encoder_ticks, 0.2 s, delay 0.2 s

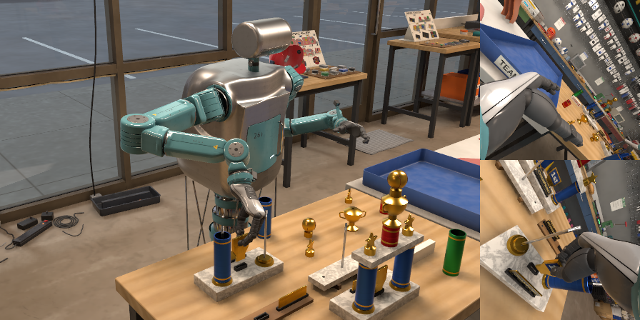R joints 125 92 -121 120 45 -73 44, 448 -517 114, -10 -36 -93, 97 -25 -1, 1, tips 15 38 124, 21 54 125, 5 55 125. L joints -24 16 49 123 118 -69 25, 323 328 150, 25 -97 3, -96 -24 14, 96, tips 15 12 123, 21 -106 124, 4 -106 125. Torso joints 239. Base. Camera 1145 -1441 781, -57 74 -36, 79 61 1
3467,3089,673,3414,2562,1221,2549,1,15,38,124,21,54,125,5,55,125,1769,2231,2606,3446,3388,1262,2328,96,15,12,123,21,-106,124,4,-106,125,239,0,0,2048

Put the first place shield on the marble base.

3460,3086,668,3411,2556,1230,2556,0,17,54,118,20,43,121,5,50,123,1769,2231,2606,3446,3388,1262,2328,96,15,12,123,21,-106,124,4,-106,125,239,0,0,2048
